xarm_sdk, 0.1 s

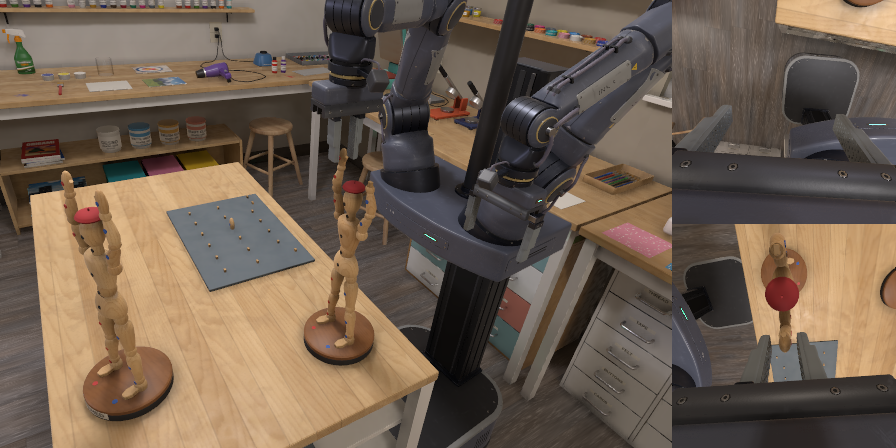R 462 64 404, -1 0 -100, 100 -8 -1, 27. L 240 256 265, 0 0 -100, 0 -100 0, 110. Base. Camera 919 642 707, -53 -67 -52, -81 58 7
right.set_servo_cartesian([462.3, 63.8, 404.0, -179.6, -0.1, 85.5])
right.set_gripper_position(209)
left.set_servo_cartesian([240.0, 255.9, 265.3, 179.9, 0.1, 0.0])
left.set_gripper_position(850)
base.move(0.0, 0.0, 0.0)

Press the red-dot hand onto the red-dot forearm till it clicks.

right.set_servo_cartesian([462.8, 63.2, 395.2, -179.8, 0.0, 85.5])
left.set_servo_cartesian([240.1, 255.9, 265.2, 179.9, 0.1, 0.0])
base.move(0.0, 0.1, 0.0)
